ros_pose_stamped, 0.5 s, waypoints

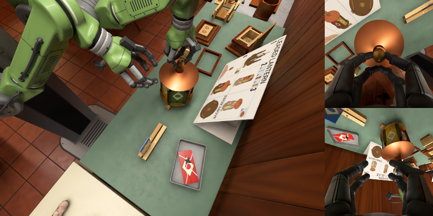R 513 199 313, 56 32 -77, -50 87 0, 47, tips 18 -32 147, 18 32 146, -18 31 147, -18 -31 147. L 547 344 250, 0 0 -100, -55 -84 0, 21, tips 19 18 146, 18 -19 146, -18 -6 145, -18 4 145. Base. Camera 692 -45 703, -21 37 -91, 88 47 -1
right_pose: {position: {x: 0.5131, y: 0.1993, z: 0.3127}, orientation: {x: -0.242, y: 0.908, z: 0.090, w: 0.330}}
right_gripper: {position: 0.0472}
right_thumb: {thumb_x: 0.0184, thumb_y: -0.0316, thumb_z: 0.1467}
right_index: {index_x: 0.0184, index_y: 0.0317, index_z: 0.1465}
right_middle: {middle_x: -0.0184, middle_y: 0.0312, middle_z: 0.1468}
right_ring: {ring_x: -0.0184, ring_y: -0.0312, ring_z: 0.1467}
left_pose: {position: {x: 0.5467, y: 0.3441, z: 0.2500}, orientation: {x: -0.958, y: 0.287, z: 0.000, w: 0.001}}
left_gripper: {position: 0.0210}
left_thumb: {thumb_x: 0.0188, thumb_y: 0.0180, thumb_z: 0.1457}
left_index: {index_x: 0.0184, index_y: -0.0190, index_z: 0.1459}
left_middle: {middle_x: -0.0184, middle_y: -0.0055, middle_z: 0.1451}
left_ring: {ring_x: -0.0184, ring_y: 0.0044, ring_z: 0.1453}
base: {forward: 0.0000, left: 0.0000, turn_left: 0.000}

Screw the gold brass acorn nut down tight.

right_pose: {position: {x: 0.5129, y: 0.1990, z: 0.3128}, orientation: {x: -0.240, y: 0.907, z: 0.086, w: 0.335}}
right_gripper: {position: 0.0476}
right_thumb: {thumb_x: 0.0183, thumb_y: -0.0307, thumb_z: 0.1465}
right_index: {index_x: 0.0184, index_y: 0.0321, index_z: 0.1461}
right_middle: {middle_x: -0.0184, middle_y: 0.0311, middle_z: 0.1468}
right_ring: {ring_x: -0.0184, ring_y: -0.0311, ring_z: 0.1468}
left_pose: {position: {x: 0.5652, y: 0.3504, z: 0.2508}, orientation: {x: -0.635, y: 0.772, z: -0.001, w: 0.002}}
left_gripper: {position: 0.0064}
left_thumb: {thumb_x: 0.0187, thumb_y: -0.0006, thumb_z: 0.1374}
left_index: {index_x: 0.0184, index_y: 0.0093, index_z: 0.1331}
left_middle: {middle_x: -0.0184, middle_y: 0.0197, middle_z: 0.1299}
left_ring: {ring_x: -0.0184, ring_y: -0.0215, ring_z: 0.1292}
base: {forward: 0.0000, left: -0.0002, turn_left: 0.001}
